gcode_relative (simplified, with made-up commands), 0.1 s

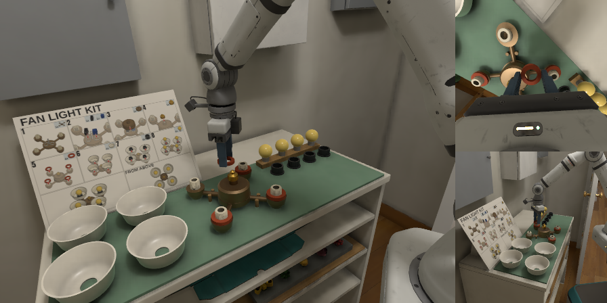R 567 -147 109, 1 0 -100, 26 -96 0, 43. Base. Camera 216 378 429, 49 -76 -43, -85 -52 -7

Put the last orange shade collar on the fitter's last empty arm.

G91 G1 X15.9 Y17.9 Z-0.2 A-0.2 B0.1 C0.2 S42.1
